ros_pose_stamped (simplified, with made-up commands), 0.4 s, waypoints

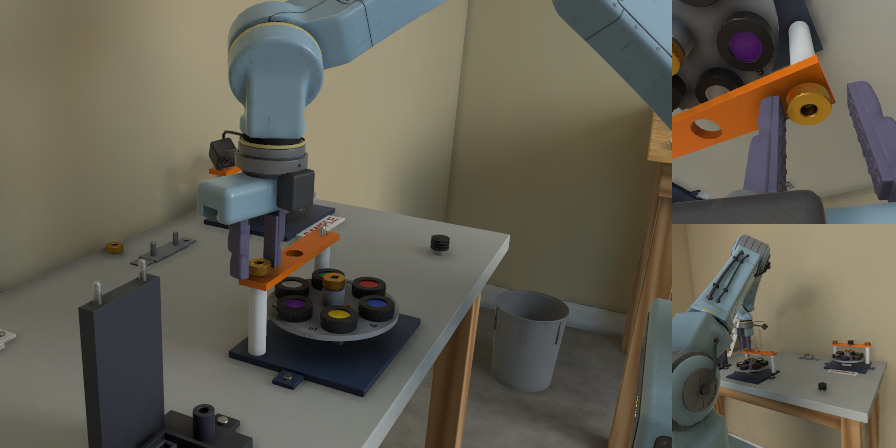R 550 308 112, 1 0 -100, 22 97 0, 34. Base. Camera 224 867 367, 39 -86 -32, -90 -43 5
pose: {position: {x: 0.5501, y: 0.3076, z: 0.1118}, orientation: {x: 0.113, y: 0.994, z: 0.001, w: 0.005}}
gripper: {position: 0.0344}
base: {forward: 0.0000, left: 0.0000, turn_left: 0.000}

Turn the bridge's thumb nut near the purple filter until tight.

pose: {position: {x: 0.5490, y: 0.3112, z: 0.1118}, orientation: {x: 0.221, y: 0.975, z: -0.001, w: 0.004}}
gripper: {position: 0.0168}
base: {forward: 0.0003, left: -0.0001, turn_left: 0.000}
